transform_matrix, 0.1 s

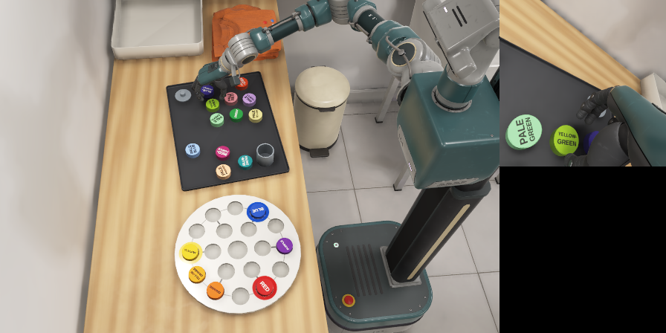R 554 -430 57, 0 -1 -100, 99 -15 0, 49, tips 15 15 124, 24 79 125, 6 79 125, -10 40 66, -22 39 60. Base. Camera 532 599 1232, -5 -54 -84, -99 11 -1
matrix: 0.146 0.989 0.004 0.554 0.989 -0.146 -0.008 -0.430 -0.007 0.005 -1.000 0.057; gripper: 0.049; thumb: 0.015 0.015 0.124; index: 0.024 0.079 0.125; middle: 0.006 0.079 0.125; ring: -0.010 0.040 0.066; little: -0.022 0.039 0.060
base: 0.000 0.000 0.000

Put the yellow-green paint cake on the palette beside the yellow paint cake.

matrix: 0.146 0.989 0.003 0.552 0.989 -0.146 -0.008 -0.429 -0.008 0.005 -1.000 0.040; thumb: 0.015 0.014 0.124; index: 0.023 0.079 0.125; middle: 0.006 0.078 0.125; little: -0.021 0.039 0.059
